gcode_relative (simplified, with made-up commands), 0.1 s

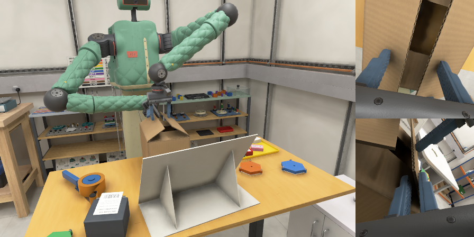R 622 -41 230, 95 -27 -15, 1 -47 88, 13. L 703 -2 253, 0 1 -100, 0 -100 -1, 70. Base. Camera 1733 -239 570, -91 29 -30, 31 95 -3

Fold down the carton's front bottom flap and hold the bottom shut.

T1 G91 G1 X-18.5 Y0.2 Z0.0
T2 G91 G1 X0.0 Y0.0 Z0.0 A0.0 B0.0 C0.0 S69.6
